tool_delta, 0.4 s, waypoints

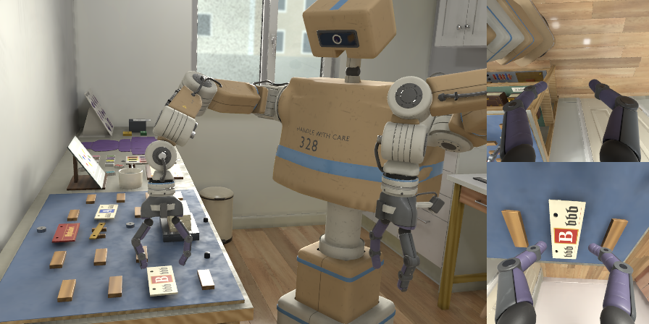R -163 451 956, 5 99 -16, 96 0 27, 68, tips 0 -43 146, 0 42 147. L 275 368 764, 0 100 0, 24 0 -97, 68, tips 0 43 146, 0 -42 147. Base. Camera 518, 1 22 97, 100 -3 0

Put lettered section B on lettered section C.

R503496533501500502501t500499500i500501500 L500500500500500500501t500500500i500499500 B500500500
